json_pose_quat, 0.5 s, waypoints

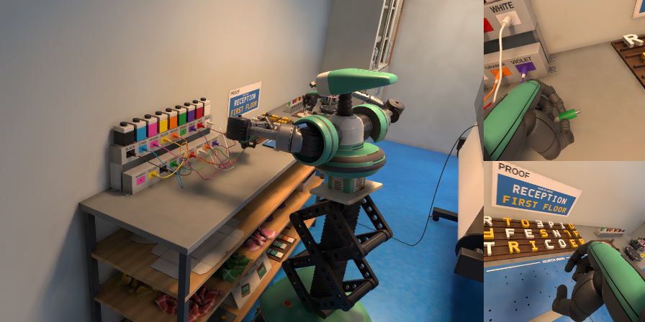R 495 -337 222, 24 11 -97, 90 -41 17, 13, tips 17 27 106, 17 66 108, 7 44 74, -10 40 66, -21 39 60. L 573 12 35, 21 -35 -91, -85 -52 1, 1, tips 18 -36 105, 19 -58 107, 6 -44 64, -10 -42 58, -22 -41 52. Base. Camera -738 1389 756, 64 -66 -39, -68 -72 9
{"right": {"position": [0.495, -0.337, 0.222], "rotation": [0.018, 0.830, 0.543, 0.130], "gripper": 0.013, "thumb": [0.017, 0.027, 0.106], "index": [0.017, 0.066, 0.108], "middle": [0.007, 0.044, 0.074], "ring": [-0.010, 0.040, 0.066], "little": [-0.021, 0.039, 0.060]}, "left": {"position": [0.573, 0.012, 0.035], "rotation": [0.105, 0.853, -0.478, 0.181], "gripper": 0.001, "thumb": [0.018, -0.036, 0.105], "index": [0.019, -0.058, 0.107], "middle": [0.006, -0.044, 0.064], "ring": [-0.010, -0.042, 0.058], "little": [-0.022, -0.041, 0.052]}, "base": [0.000, 0.000, 0.000]}

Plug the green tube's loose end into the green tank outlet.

{"right": {"index": [0.017, 0.067, 0.107], "middle": [0.007, 0.044, 0.073], "little": [-0.021, 0.039, 0.059]}, "left": {"position": [0.552, 0.017, 0.152], "rotation": [0.078, 0.909, -0.362, 0.192], "gripper": 0.000, "thumb": [0.022, -0.062, 0.087], "index": [0.024, -0.035, 0.089], "middle": [0.006, -0.045, 0.063], "ring": [-0.010, -0.043, 0.056], "little": [-0.022, -0.042, 0.051]}}
